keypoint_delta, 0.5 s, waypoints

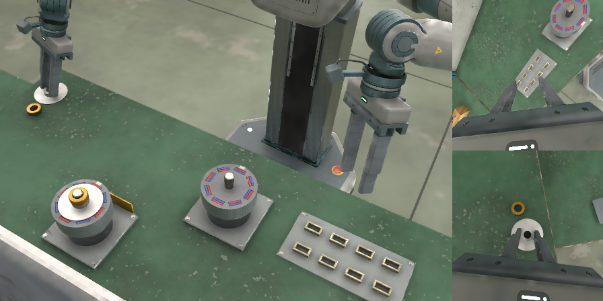R -484 916 1025, -25 94 -23, -67 0 74, 35. L 236 708 558, -9 94 -32, -27 29 92, 60. Camera 936, 0 75 66, 100 0 0

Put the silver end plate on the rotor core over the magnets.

R508482492497500508510501493 L500500499
